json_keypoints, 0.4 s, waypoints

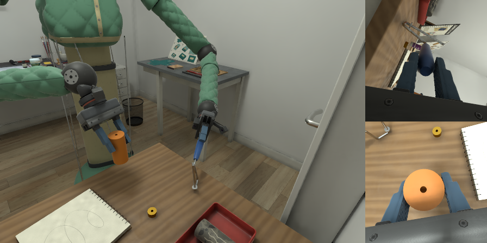R 751 -17 139, 53 30 -79, 44 -90 -4, 44. L 768 252 77, 77 -62 -13, 22 7 97, 23. Base. Camera 1246 -83 472, -77 42 -48, 46 89 3
{"right": {"points": [687.0, -53.4, 233.4, 737.1, 11.2, 140.0, 765.1, -46.0, 137.2]}, "left": {"points": [675.0, 326.4, 91.7, 772.4, 253.3, 97.6, 763.1, 250.1, 55.7]}, "base": [0.0, 0.0, 0.000]}

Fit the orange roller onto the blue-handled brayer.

{"right": {"points": [802.2, 39.8, 279.0, 838.6, 118.1, 191.5, 873.5, 77.6, 186.3]}, "left": {"points": [675.4, 326.8, 91.2, 771.7, 253.4, 92.7, 764.5, 250.9, 59.8]}}
